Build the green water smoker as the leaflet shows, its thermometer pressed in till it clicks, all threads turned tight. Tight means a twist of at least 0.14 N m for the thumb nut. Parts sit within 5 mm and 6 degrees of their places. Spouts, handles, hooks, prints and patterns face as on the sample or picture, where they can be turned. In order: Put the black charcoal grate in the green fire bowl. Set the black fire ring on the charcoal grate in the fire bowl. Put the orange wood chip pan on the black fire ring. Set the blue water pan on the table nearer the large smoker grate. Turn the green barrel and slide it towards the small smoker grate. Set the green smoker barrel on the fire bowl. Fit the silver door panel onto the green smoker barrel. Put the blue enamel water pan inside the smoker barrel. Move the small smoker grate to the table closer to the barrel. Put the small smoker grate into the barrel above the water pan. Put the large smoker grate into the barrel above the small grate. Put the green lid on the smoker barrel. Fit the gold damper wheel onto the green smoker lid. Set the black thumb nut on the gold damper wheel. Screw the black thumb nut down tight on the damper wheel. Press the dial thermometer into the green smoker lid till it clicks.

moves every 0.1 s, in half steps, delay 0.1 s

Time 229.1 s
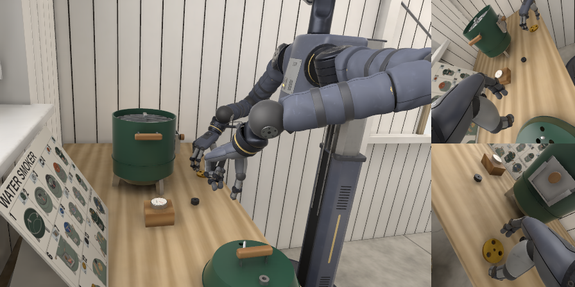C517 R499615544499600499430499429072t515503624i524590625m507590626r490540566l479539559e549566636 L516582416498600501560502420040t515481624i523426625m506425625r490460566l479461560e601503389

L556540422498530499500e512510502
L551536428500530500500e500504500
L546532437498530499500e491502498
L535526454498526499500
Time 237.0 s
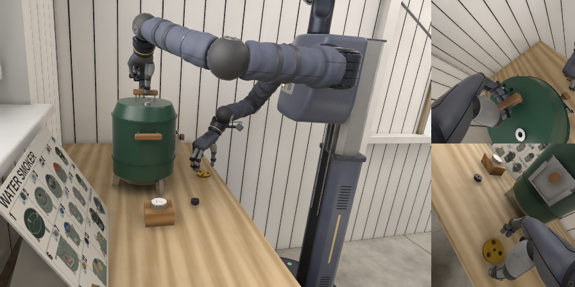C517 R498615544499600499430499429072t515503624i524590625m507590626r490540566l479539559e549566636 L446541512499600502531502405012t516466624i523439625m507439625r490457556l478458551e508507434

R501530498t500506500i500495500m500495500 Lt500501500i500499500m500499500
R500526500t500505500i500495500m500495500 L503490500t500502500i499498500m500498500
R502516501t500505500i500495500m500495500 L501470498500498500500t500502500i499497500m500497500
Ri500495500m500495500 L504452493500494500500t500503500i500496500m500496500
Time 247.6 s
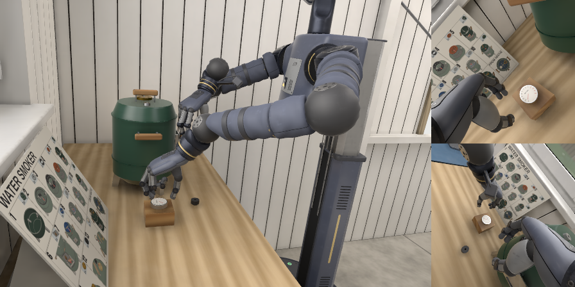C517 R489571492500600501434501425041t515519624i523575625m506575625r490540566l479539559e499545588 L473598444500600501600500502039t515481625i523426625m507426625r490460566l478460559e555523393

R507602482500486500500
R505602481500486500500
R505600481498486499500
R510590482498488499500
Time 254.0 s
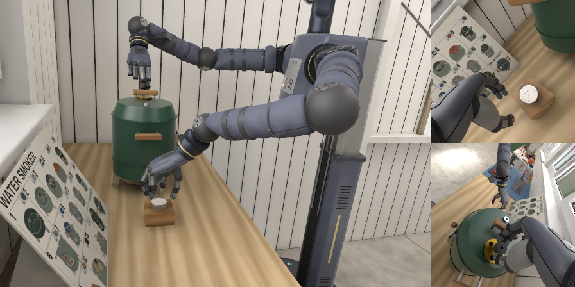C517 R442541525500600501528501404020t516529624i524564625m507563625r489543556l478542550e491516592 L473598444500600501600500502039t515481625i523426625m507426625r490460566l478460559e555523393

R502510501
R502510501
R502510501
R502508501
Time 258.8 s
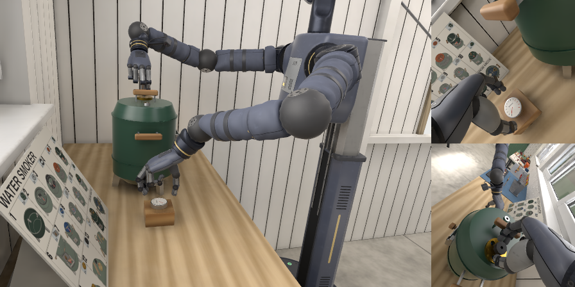C517 R442543525501600496527495404025t515527624i524567625m506567625r490541566l478539560e492517594 L469602456500600501600500502065t515494625i523413625m506413625r490460566l478460559e545527398

R500500500506500502500t500504499i499498499m500499499
R500500500504504501500t501512496i499495498m500496497r500500498l501501498
R500500503503532500500t502520493i498491497m499492496r500500497
R500498503502566501500t502522493i499490497m499491497r500500497l501500497
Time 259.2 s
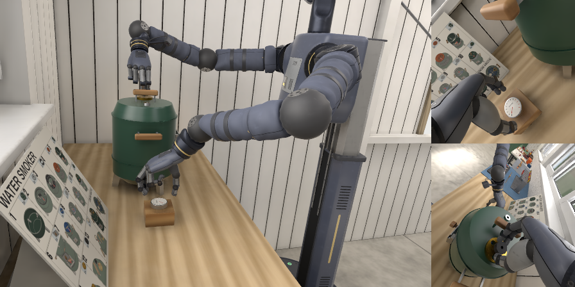C517 R442543525500600500518500402021t515530624i524565625m506565624r490541564l479540558e492517597 L469602456500600501600500502065t515494625i523413625m506413625r490460566l478460559e545527398

R502498501502586501500i499489497m500490497r500500497l501500497e520504573
R502498501500596500500r500500497
R500498500498600499500i498489497r500500497l500500498
R500500500500600500500t503520493m499489496r500500497l500500498
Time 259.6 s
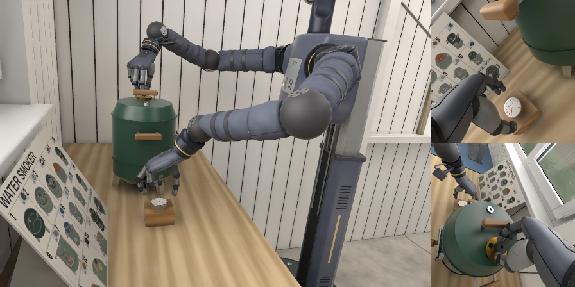C517 R442543526500600501459501409020t514530624i525565625m507566625r490541561l479540555e495518608 L469602456500600501600500502065t515494625i523413625m506413625r490460566l478460559e545528398

R500500500500602500500e498492499
R500498500500606500500m499490496r500501497l500501498
R498498499500612500500
R498500499500616500500
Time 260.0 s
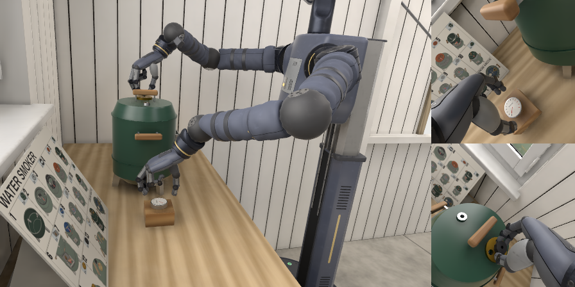C517 R442543526500600500407501463020t514530624i524565625m506565625r490541558l479540553e495516609 L469602456500600501600500502065t515494625i523413625m506413625r490460566l478460559e545528398

R498498499500606500500r500501499l500501499
R498498499502588501500
R500498500502556501500
R500498500500522500500r499501499l500501499
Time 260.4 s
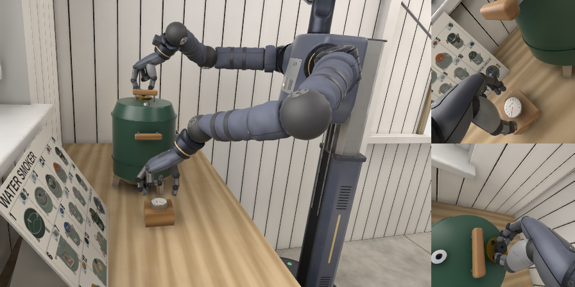C517 R442543525499600500406499533020t514530624i524564625m506565625r490542557l478541552e491514594 L469602456500600501600500502065t515494625i523413625m506413625r490460566l478460559e545528398

hold
hold
hold
hold
hold
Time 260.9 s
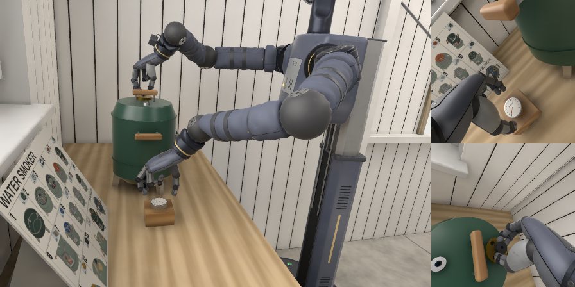C517 R442543525500600500407500537020t514530624i524564625m506565625r490543556l478542551e491514591 L469602456500600501600500502065t515494625i523413625m506413625r490460566l478460559e545528398

R502496501
hold
R500496500
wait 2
R502498501500504500500t503514496i499493498m500494498
R502498501500502500500t501503499i500498499m500498499
R500498500500480500500t500499500i500501500m500501500
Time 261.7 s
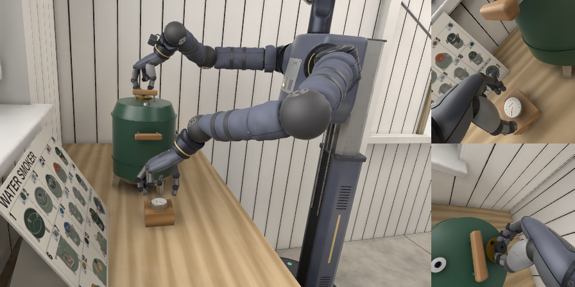C517 R442543526500600500408500539021t515529624i524565625m506565625r490543556l478542551e491514591 L469602456500600501600500502065t515494625i523413625m506413625r490460566l478460559e545528398

R500498500500450500500t500498500i500502500m500502500e507500545
R502498501500422500500t500498500i500503500m500503500
R503500503500404500500
R503502503499394502500t500498500m500501500r500499501l500499501e523514573
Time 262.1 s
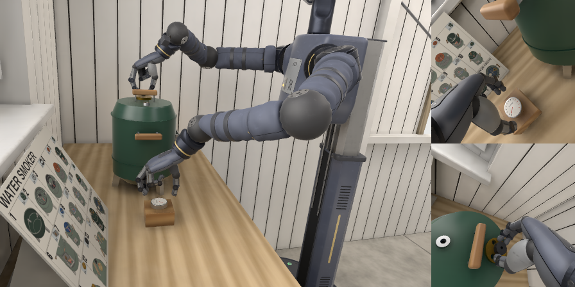C517 R442543525500600500400500496026t515527624i524568625m506568625r490543556l478542551e492514599 L469602456500600501600500502065t515494625i523413625m506413625r490460566l478460559e545528398

R502502501497392503500r501497503l501498504
R500500500497396503500r500498506l500499503
R499500502497400500500l501498505
R499500502497402500500r500499503
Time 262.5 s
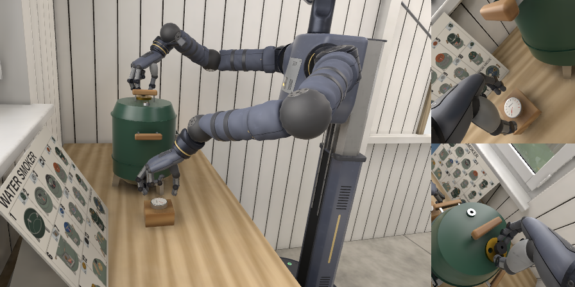C517 R442543526498600499432498427028t515525624i524568625m506569625r490540560l478541554e496517611 L469602456500600501600500502065t515494625i523413625m506413625r490460566l478460559e545528398

R500502500497402500500r500500502l501499504
R500500500497406500500r500500502l500500502
R500500500497412500500r500500502l500500502
R500500500499430502500r500500502
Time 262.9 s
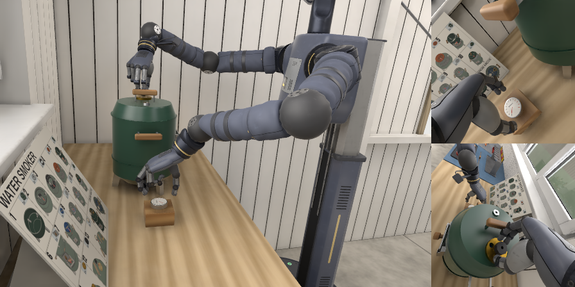C517 R442543526500600496496496400029t515525624i524568625m506569625r490540564l478539558e494519605 L469602456500600501600500502065t515494625i523413625m506413625r490460566l478460559e545528398

R501500498499450502500
R500498500499474502500r500501501
R500500500500492500500
Rm500502501r500500501
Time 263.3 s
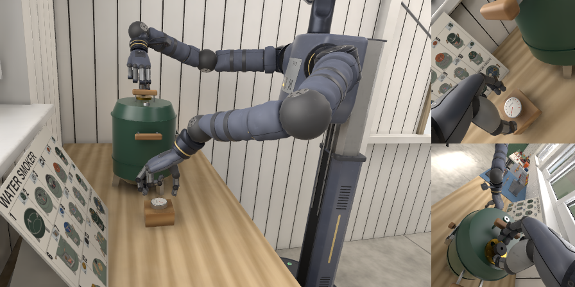C517 R442543526501600495527495404028t515525624i524568625m506568625r490540565l478539559e492517595 L469602456500600501600500502065t515494625i523413625m506413625r490460566l478460559e545528398

hold
R500500500
hold
R500500500502500501500t500504500i499496500m500495500
R497500500504500501500
R496500502506500502500t500504500i500496500m500495500
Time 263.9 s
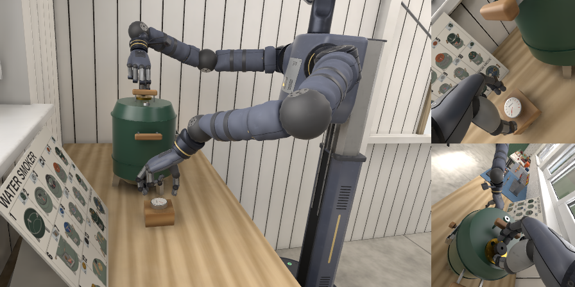C517 R442543526501600496527496404025t515527624i524566625m506566626r490540566l478539559e492517594 L469602456500600501600500502065t515494625i523413625m506413625r490460566l478460559e545528398

R499500502506500502500i500499500m500498499
R499500502504518501500t501509498i499496499m500495498r500501498l501500498
R499500502503552500500t502517495i499492498m500491496r500500497e512506551
R502500501500578500500t502520493i499491497m500490496r500500497l501500497
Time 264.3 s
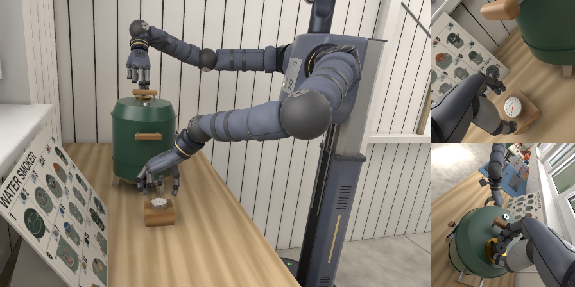C517 R441543526500600501510501400020t515529624i524565625m506564625r490540564l479539558e492517598 L469602456500600501600500502065t515494625i523413625m506413625r490460566l478460559e545528398

R503500503500592500500t502520493i498489497m500489496r500500497
R503500500500596500500t502521493i498488497m499488496r500500497l501500497
R504500498500598500500r500500497
R504500498500598500500r500500497l500500498
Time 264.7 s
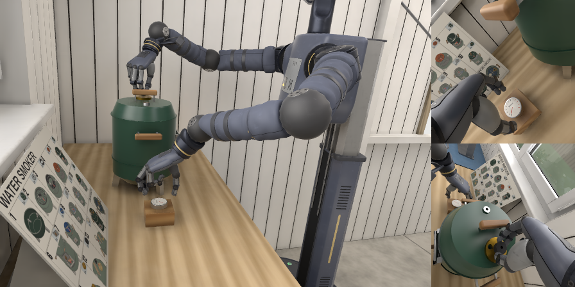C517 R442543526500600501443501418019t514530624i524564625m506564625r490540561l479539555e496517610 L469602456500600501600500502065t515494625i523413625m506413625r490460566l478460559e545528398

R503500500500600500500t503520493i498490496m500489495r500501497l500500498
R501500498500604500500t503519494i498490497m500490496l500501498
R503500497500612500500t503518494i498491497r500501498
R503498497500614500500t503519494i498490497l500501499
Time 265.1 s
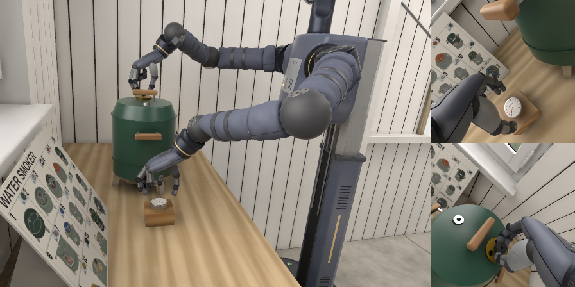C517 R442543526500600500404500471019t514530624i524564625m506564625r490541558l479540552e495514608 L469602456500600501600500502065t515494625i523413625m506413625r490460566l478460559e545528398

R503498497500598500500r500501499l500501499
R503498497502576501500t503520494
R501498498503542500500r499501499l500501499
R503498500501514498500
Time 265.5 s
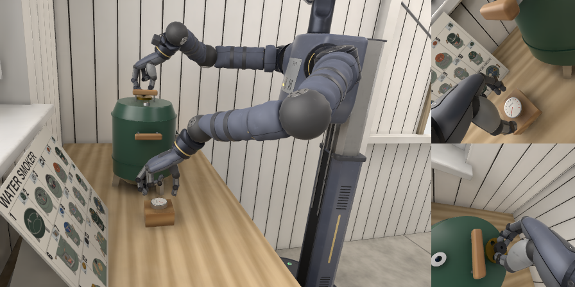C517 R442543525499600500406499535019t514530624i524564625m506564625r490542557l479541551e491513593 L469602456500600501600500502065t515494625i523413625m506413625r490460566l478460559e545528398

hold
Rt503518494r500501499
Rt502513496i499493498m500493497r500501500
R500500500500504500500t500504499i500498499m500498499r500500501
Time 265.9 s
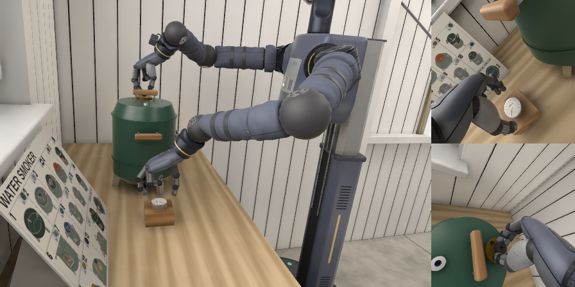C517 R442543525500600500407500537019t515530624i524564625m506564625r490542556l478542551e491513591 L469602456500600501600500502065t515494625i523413625m506413625r490460566l478460559e545528398

R500500500500500500500t500499500i500501500m500501500r500499500
R500500500500476500500t500498500i500502500m500502500
R500500500500448500500t500497500i500503500m500503500
R502500501500420500500t500497500i500503500m500503500
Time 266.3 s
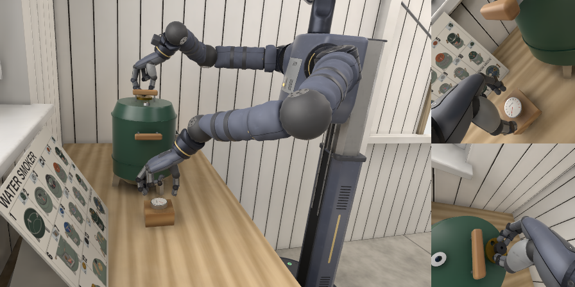C517 R442543525500600500404500526024t515527624i524566625m506566626r490542556l478542551e491513593 L469602456500600501600500502065t515494625i523413625m506413625r490460566l478460559e545528398

R502500501499402502500i500502500e520508579
R502500501499394502500r500499502l500499502
R502500501499394502500r500499506l501498505
R500500503497396503500m501500500r500499505l500499504
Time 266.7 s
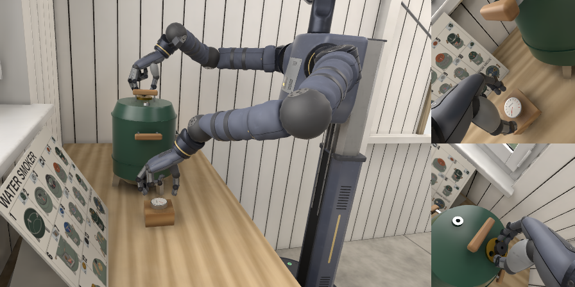C517 R443543525499600500410499456029t514525624i524569625m506569626r490541557l478541552e495515607 L469602456500600501600500502065t515494625i523413625m506413625r490460566l478460559e545528398

R499500502496400502500
R497500500497402500500t501500500r500500502l500500502
R497500500497402500500r500500502
R500500500497406500500r500500502
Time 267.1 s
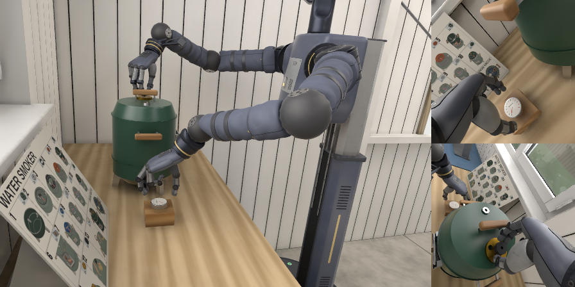C517 R442543526499600498465498406029t515525624i524569625m507569626r490540562l478540556e496518610 L469602456500600501600500502065t515494625i523413625m506413625r490460566l478460559e545528398

R500500500497414500500r500500502l500500502
R500498500497432500500r500500502
R500498500499452502500r500500502
R500500500499476502500l501500501
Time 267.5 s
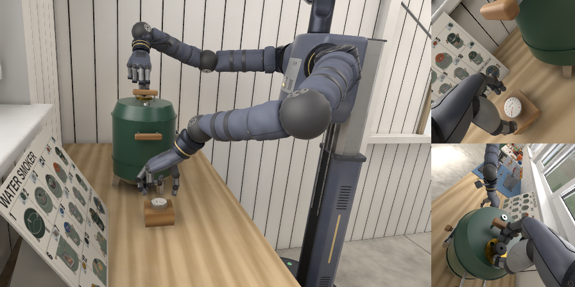C517 R442543526501600495524495403029t515525624i524569625m507568626r490540565l478540558e492517596 L469602456500600501600500502065t515494625i523413625m506413625r490460566l478460559e545528398

Rm500501500
hold
R500500500503500500500l500499501
Rm500502500
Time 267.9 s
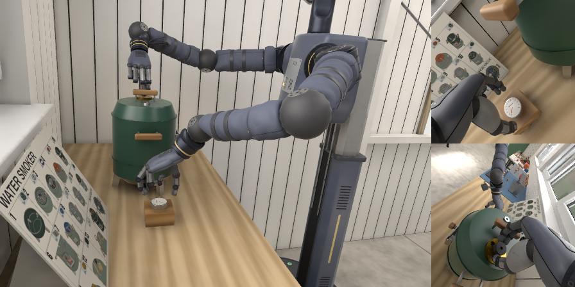C517 R442543526501600495527495404029t515525624i524569625m506568625r490540566l479540559e492517595 L469602456500600501600500502065t515494625i523413625m506413625r490460566l478460559e545528398

R501500498
hold
R500500500t500505500i500496500m500496500
R499500502502500501500
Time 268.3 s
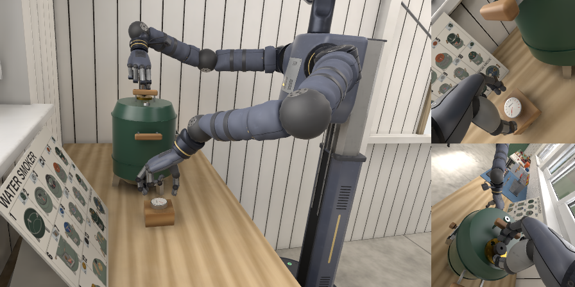C517 R442543526501600496527496404028t515525624i524568625m506568625r490540566l478539560e492517595 L469602456500600501600500502065t515494625i523413625m506413625r490460566l478460559e545528398

R499500502506500502500t500505500i500495500m500495500
R499500502506500502500t500505498i499499499m500499499
R499500502504508501500t501513496i499495498m500494497r500500497l501501498
R499500502503538500500t502521493i498491497m499491496
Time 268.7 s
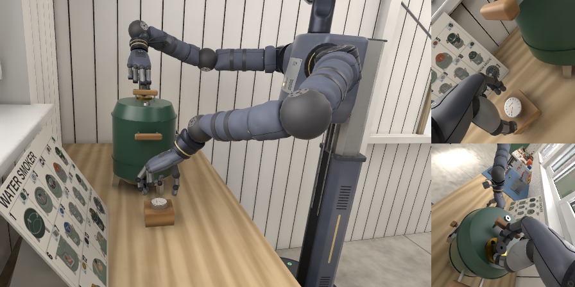C517 R442543526500600499525499403022t516529624i524565625m507566625r490540565l479539559e492516595 L470602456500600501600500502065t515494625i523413625m506413625r490460566l478460559e545528398

R500500500502570501500t501521493m499490496r500500497l501500497e515508564
R502498501500588500500t501517495i499492498m499491497r500500497l500500497
R502498501500594500500t501515496i499493499m500492498r500500497
R501500498500596500500t502517495i499492498m500491497r500500497l500500498
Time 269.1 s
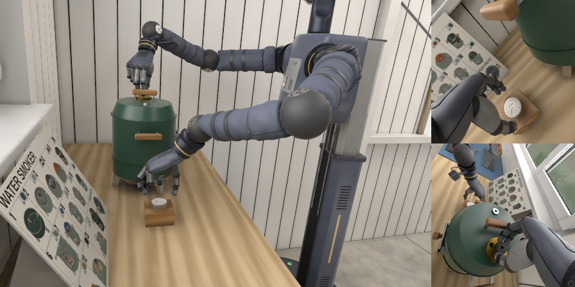C517 R442543526500600500475500403020t515530624i524565625m506566625r490540561l479539556e494518605 L469602456500600501600500502065t515494625i523413625m506413625r490460566l478460559e545528398

R501500498500598500500t502519494i499491497m500489496r500500497l501501498
R501500498500602500500t502520493i499490497l501501498e498498496
R501500498500606500500t503520493r500501498l500501498
R501500498498612499500i498491497l500500498
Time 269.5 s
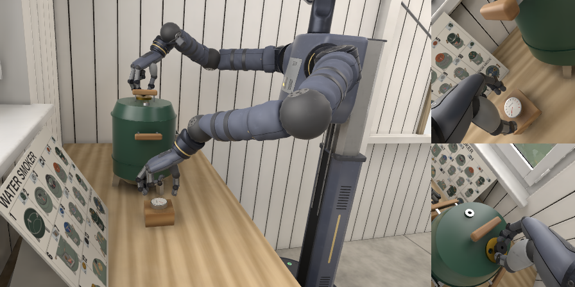C517 R442543526500600500411500455020t514530624i524564625m506566625r490540558l479541553e495516608 L469602456500600501600500502065t515494625i523413625m506413625r490460566l478460559e545528398

R501500498500616500500e478482430
R501498498500606500500r499501499l500501499e478474423
R501498498501586498500
R500498500501552498500
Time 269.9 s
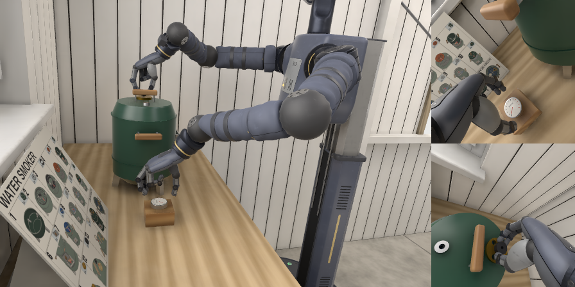C517 R442543525500600499403500522020t515530624i524564625m506566625r490541557l478541551e492513597 L469602456500600501600500502065t515494625i523413625m506413625r490460566l478460559e545528398

R502498501503520500500r500501499
R502498501t503518494i499492498
Rt502513496i499494499m499492497r500501499
Rt502511497i499495499m500493497
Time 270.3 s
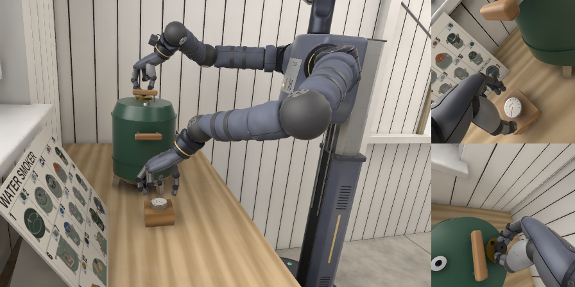C517 R442543525499600500407499537020t515530624i524564625m506565625r490542556l478542551e491512591 L469602456500600501600500502065t515494625i523413625m506413625r490460566l478460559e545528398

R500500500498504499500t500505499i500498499m500497499
Rt499500500i500500499m500501500
R502500501500484500500t500499500i500502500m500502500
R502500501500456500500t500498500i500503500m500503500
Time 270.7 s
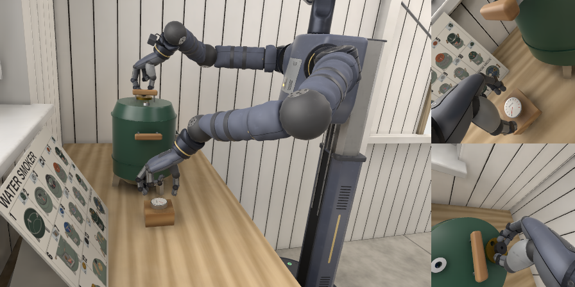C517 R442543525500600500406500534024t515528624i524566625m506567625r490543556l478542551e491512592 L469602456500600501600500502065t515494625i523413625m506413625r490460566l478460559e545528398

R502500501500428500500
R500500503499406502500e519506578
R500500503499394502500t500498500r500499502l500499502
R502500501499392502500r500499504l501498503
